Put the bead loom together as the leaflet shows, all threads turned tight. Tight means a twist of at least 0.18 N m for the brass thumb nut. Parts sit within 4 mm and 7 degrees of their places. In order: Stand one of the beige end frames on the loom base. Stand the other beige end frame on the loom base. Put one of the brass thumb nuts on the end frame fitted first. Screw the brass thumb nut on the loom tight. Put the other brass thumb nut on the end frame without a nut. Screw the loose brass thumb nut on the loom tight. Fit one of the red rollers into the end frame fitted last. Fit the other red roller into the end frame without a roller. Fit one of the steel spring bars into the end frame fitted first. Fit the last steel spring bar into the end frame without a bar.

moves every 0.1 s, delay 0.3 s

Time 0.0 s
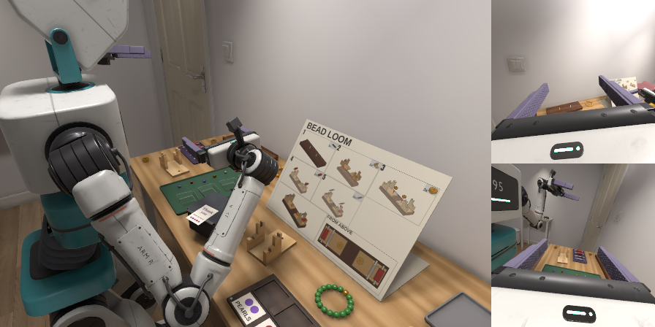C528 R468578448450507586586490551128e465622347 L409535534599507513514476404128e333605524

hold
R500497500 L500497500
R500491500e500491500 L500491500e500491500
R500483500e499482500 L500483500e500483499
R500477500e500477500 L500477500e500477500
R500474500e503477501 L500474500e499474503
R500476500e502478500 L500476500e499476502
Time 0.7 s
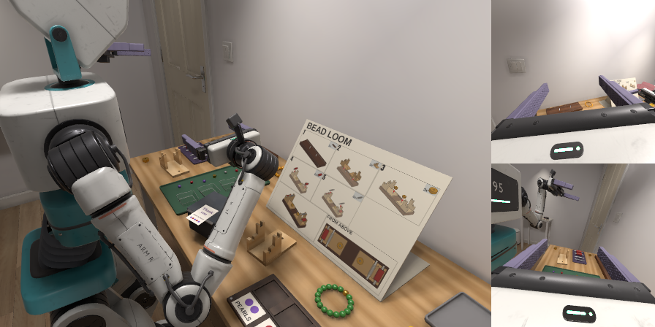C528 R468573448450507586585490551128e466618348 L409531535599507513514476404128e332600524

R500479500e500479500 L500479500e500479500
R500484500e497481499 L500484500e502484497
R500491500e495487499 L500491500e502491496
hold
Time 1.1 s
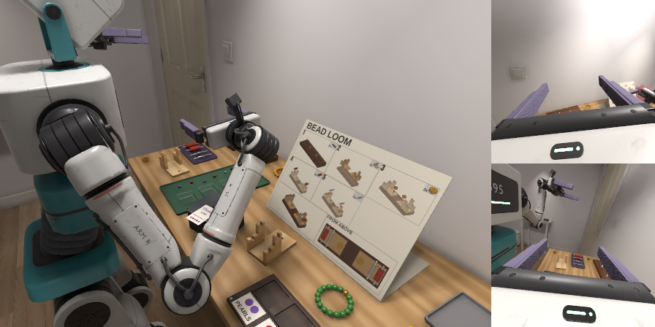C528 R468564448450507586586490551128e467611348 L409521535599507513514476404128e332592525

L500500500
hold
hold
R500499500500500500480 L501499500500500500491
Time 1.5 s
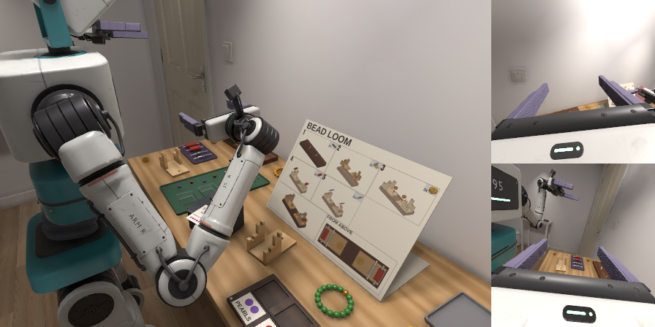C528 R468561448450507586586490551128e465605347 L409518535599507513514476404128e333587524

R504499499499503499500 L505499500500501501500
R511499497497507499460 L511501499500502502482
R520499495494512499500 L520506499501504503500
R528497493491516498471 L529512499501506503492
R535497490489521498500 L535520498501507504500
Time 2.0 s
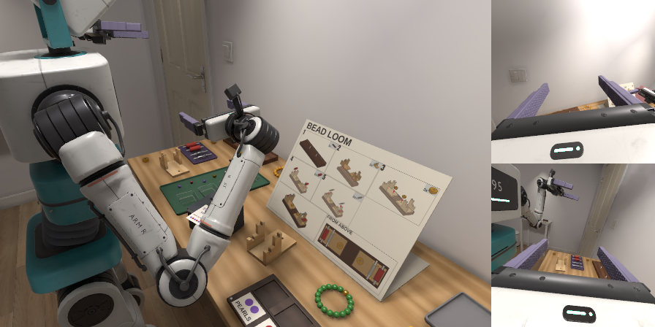C528 R469560448451508587586490549118e466605347 L410518535599508512514476404119e332587525

R541496488488525499481 L539528497502508505492
R543496486487526500500 L539533497502508506500
R544496485486526501500e519471482 L538537497502508506492
R543497485486526502500e522469487 L537539495502508505500
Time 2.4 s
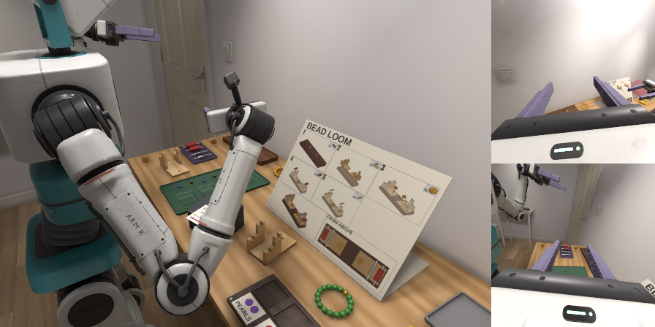C528 R481559445473520594596493529067e469599338 L422523534599513504507477403102e332586525

R542498484487526503500e522466490 L537539493502508505492
R542499483487526505500e523466495 L536538488502508505500
R542501482488526506497e523467502 L535537483503507505491
R540506482489527507500e521473508 L533536479503507505500
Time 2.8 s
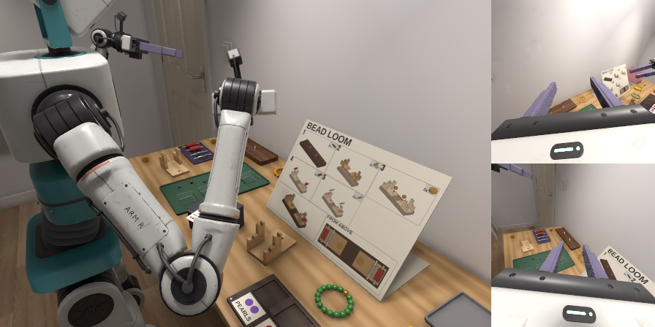C528 R500558439510540591599495491048e477587330 L439539532597521492496480402086e333586525

R536510483490526508500 L531534474503508505492
R529513485491523508500 L529532469503508505500
R521515488492519507500 L527530464503508505492
R513513492495513505500 L524526460503508505500
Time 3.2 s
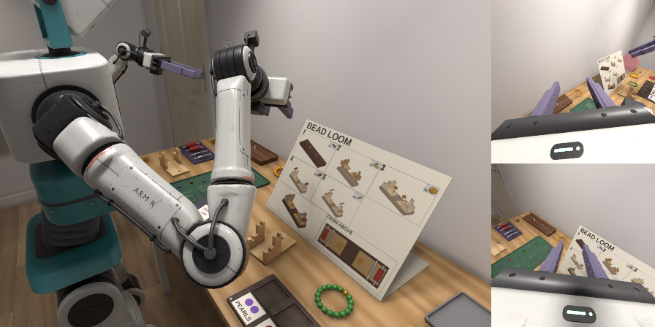C528 R518559431539558572588498453048e487573330 L455555525594529482486483402069e335584528

R507510496497508503500 L521524456503509504494e530509501
L518522453503509504500e533513497
R500501500500501500500 L516520452504508505500
L515518451504508504500
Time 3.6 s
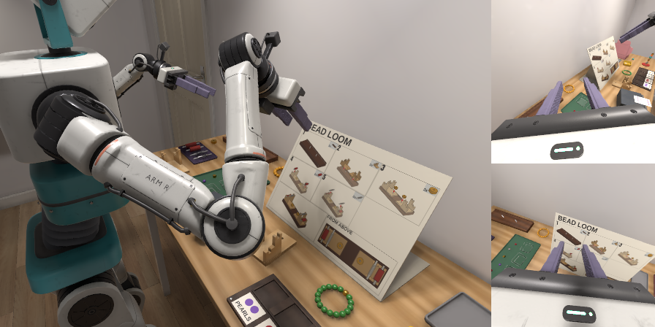C528 R528564426550569551571500430045e492569336 L467569510588538472476486404053e344584532

R500500500500500500500 L515517450503508504500
R500500500 L514517450503508504500
L513518451504508504500
L513518451504509504500
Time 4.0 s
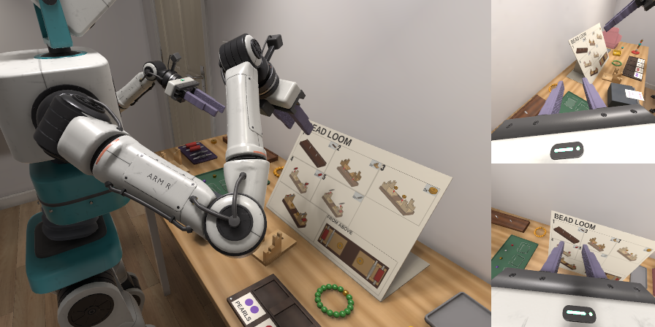C528 R529566425552570549569500427045e492569337 L475578489582545463464489407047e359589530

L514518451504508504500
L514518451505508504500
L513518452505508504500
L513518452504508503500
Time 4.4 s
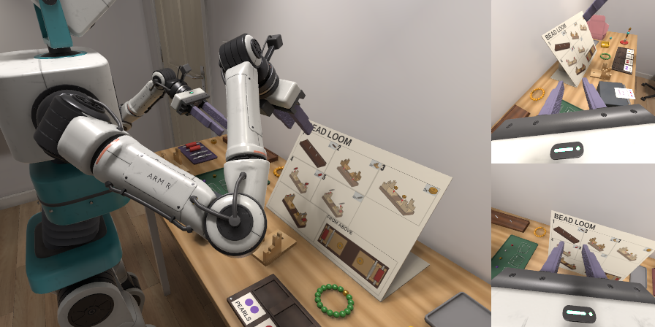C528 R529566425552571549569500427045e492568337 L481586468573552456453492412047e376593525

L514518452504508503500
L514520453505508503500
L514522454505508503500
L514525456504508503500
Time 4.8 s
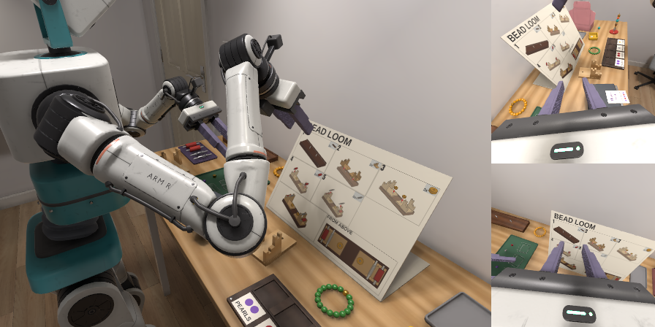C528 R529566425552571549569500427045e492568337 L488594446565559452443495418047e393595516

L513526460504508503500
L512526466504507502500
L510524473503506501500e512501478
L507518482502504501500
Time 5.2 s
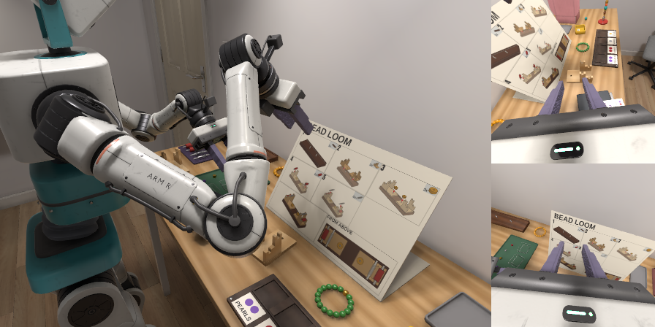C528 R529566425552571549569500427045e492568337 L494604425555566449434498425047e407594504

L504512490501502501500
L502506496501501500500
hold
hold
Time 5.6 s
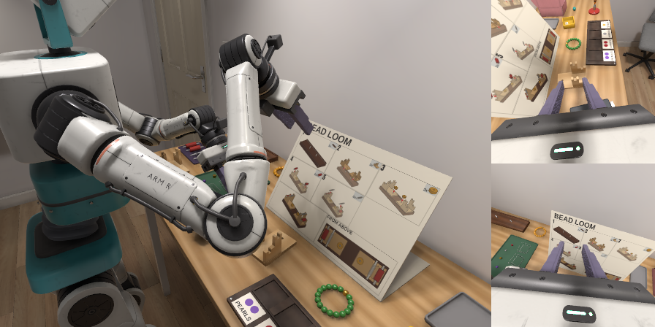C528 R529566425552571549569500427045e492569337 L499614413549570448427500432047e413594494

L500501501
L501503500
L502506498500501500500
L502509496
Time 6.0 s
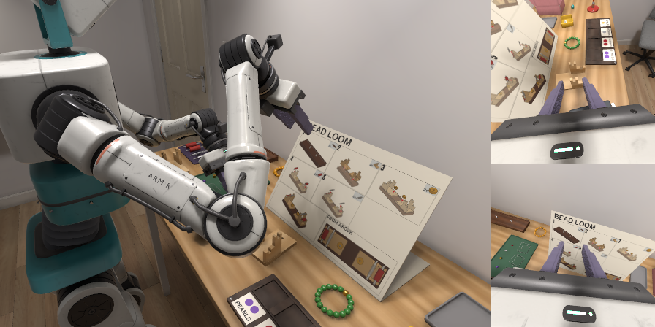C528 R529566425552571549569500427045e492569337 L499616412548571448426500432047e414594494

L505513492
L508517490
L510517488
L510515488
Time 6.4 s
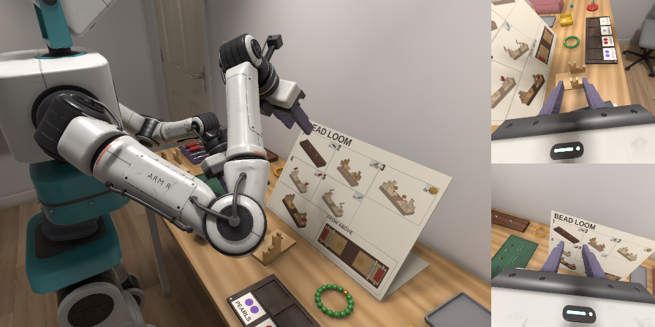C528 R529566425552571549569500427045e492569337 L500619411548571448426500433047e414594493

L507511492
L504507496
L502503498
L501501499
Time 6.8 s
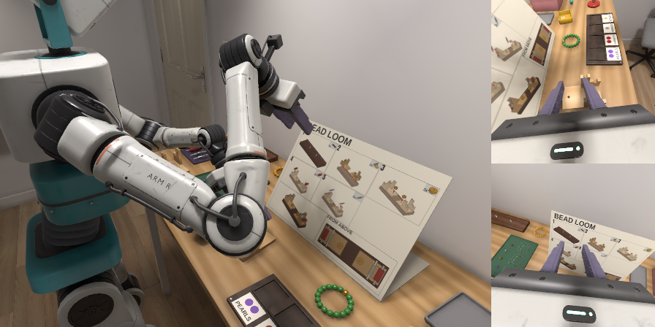C528 R529566425552571549569500427045e492569337 L504626406547571447426500433047e415595488

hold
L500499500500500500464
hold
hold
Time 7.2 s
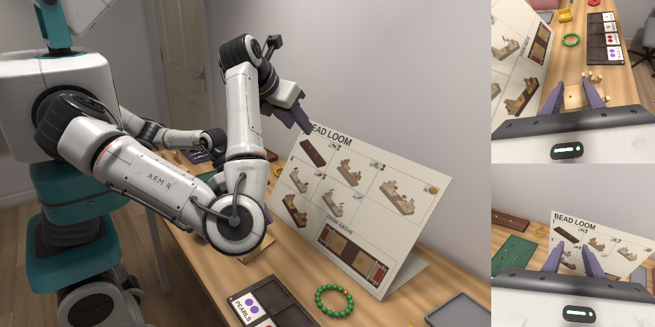C528 R529566425552571549569500427045e492569337 L505627405548571448426500433047e415595486

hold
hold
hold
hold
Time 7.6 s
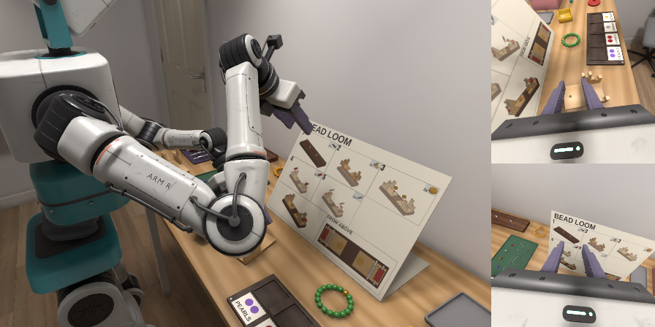C528 R529566425552571549569500427045e492569337 L505627405547571448426500433030e415595486

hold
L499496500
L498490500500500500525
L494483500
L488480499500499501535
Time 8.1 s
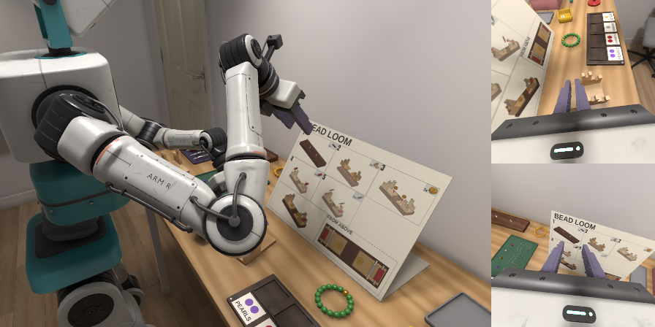C528 R529566425552571549569500427045e492569337 L505627405547571448426500433011e415595486

L482482497500497501500
L479486496501496501500
L482491496501497501500
L488495496501498500500
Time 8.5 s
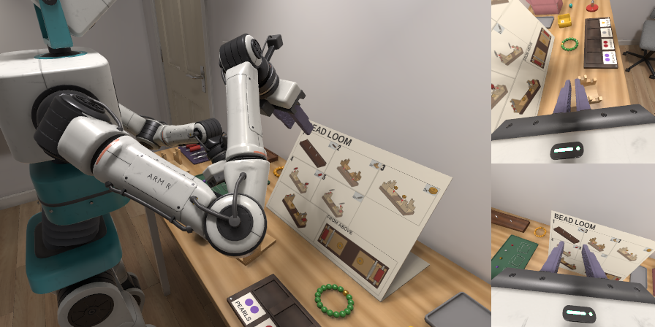C528 R529566425551571549569500428045e492569337 L501619405548571448427500432017e416594488

L494499498
L498500499
hold
hold
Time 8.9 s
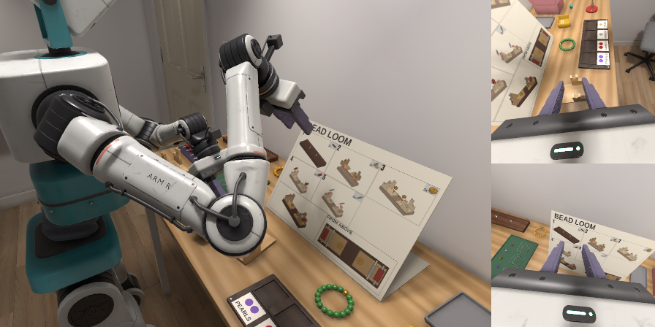C528 R529566425551571549569500427045e492569337 L494616403550572451430501429046e414595488

L503503497
L506508494500500501500
L509514489
L512518486
L513519486499500500500
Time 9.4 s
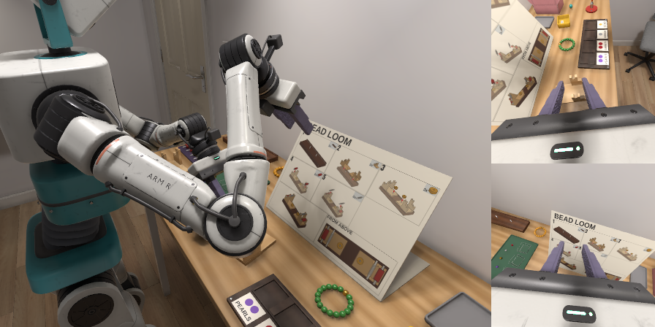C528 R529566425552571549569500427045e492569337 L495616402550572451430500429046e415595488

L512517489e500503485
L508512492
L505506495
hold
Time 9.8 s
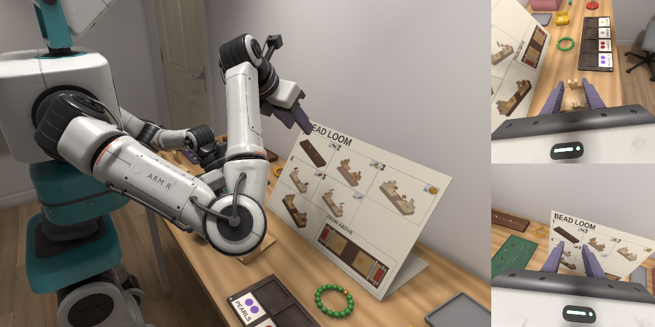C528 R529566425552571549569500427045e492569337 L500624397549572451430499429046e416595482

L500501500
L500500500500500500465
hold
hold
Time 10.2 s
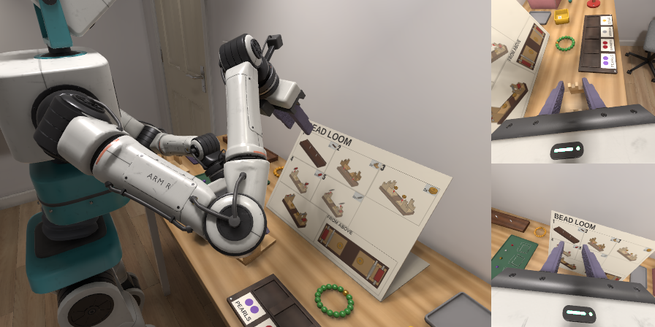C528 R529566425552571549569500427045e492569337 L502627395549572451430499429046e416596479

hold
hold
hold
hold
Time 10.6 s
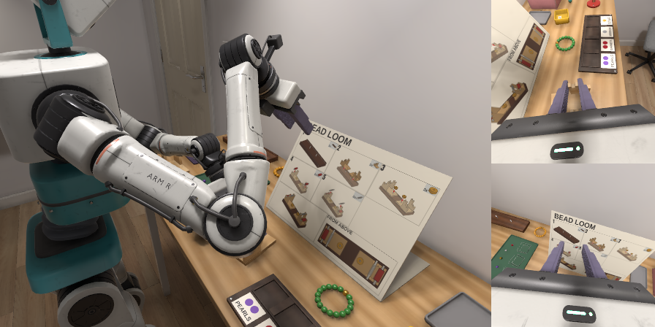C528 R529566425552571549569500427045e492569337 L502627395549572451430499429023e416596479

hold
Le505494506
Le513483517
L500500500e518474522
Le519469521
Le519467518
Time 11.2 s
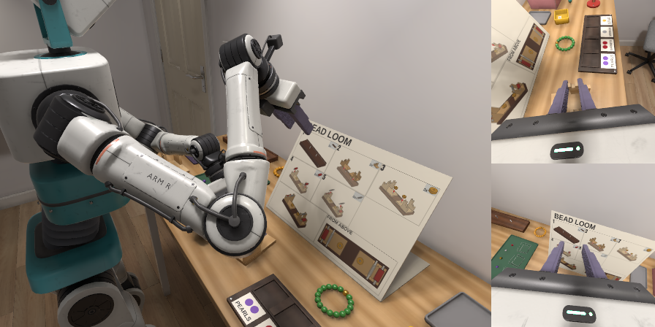C528 R529566425552571549569500427045e492569337 L502627395549572451430499429023e417595480

Le518465515
Le517463511
Le516462507
Le515462503
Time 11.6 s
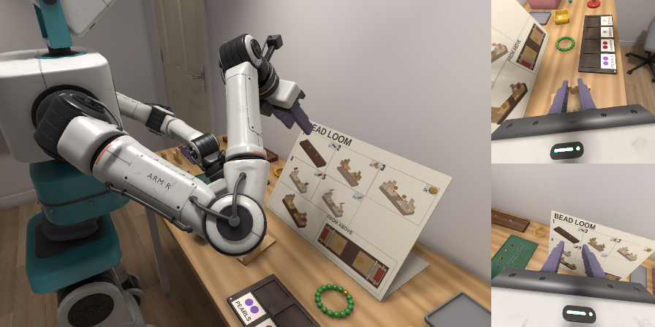C528 R529566425552571549569500427045e492569337 L502627395549572451430499429023e425582488

Le514460499
Le512460496
Le511462491
Le509463489
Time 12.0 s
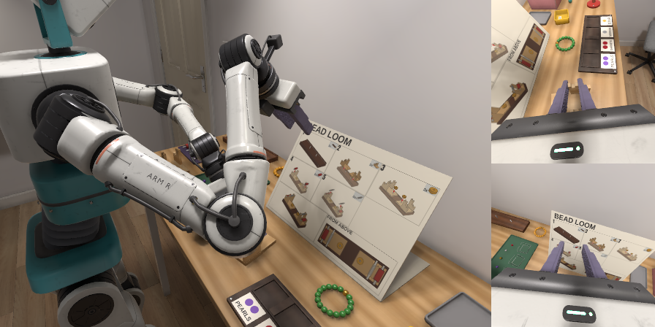C528 R529566425552571549569500427045e492569337 L502627395549572451430499429023e432566492

Le506469489
hold
hold
hold
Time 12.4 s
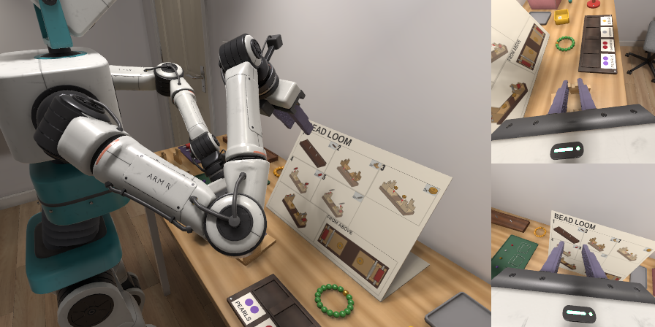C528 R529566425552571549569500427045e492569337 L502627395549572451430499429023e437549489

hold
L500496500
L499490499e500499502
L497480495500499500500e499499505
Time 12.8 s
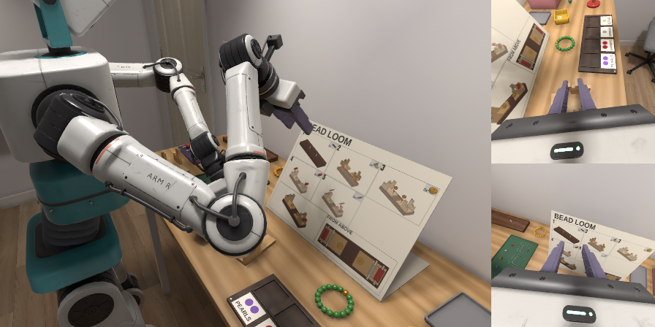C528 R529566425552571549569500427045e492568337 L502627395549572451430499429023e437545487

L494471493500498500500
L490463495500496500500
L486459501500495500500
L483462513500494500500e494476517
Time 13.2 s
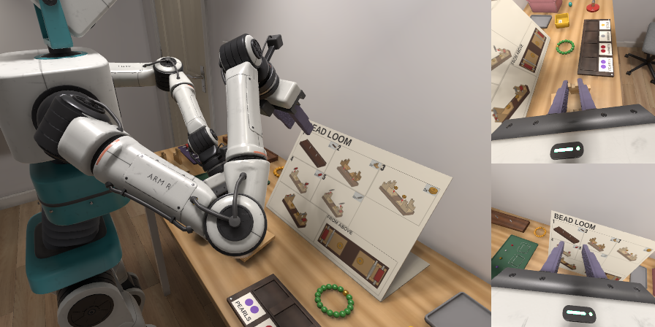C528 R529566425552571549569500427045e492569337 L501621393549572451430499428023e437545489

L481467525500492500500e490475525
L481473537500491500500
L481478545500491500500
L483482550500491500500e478487538
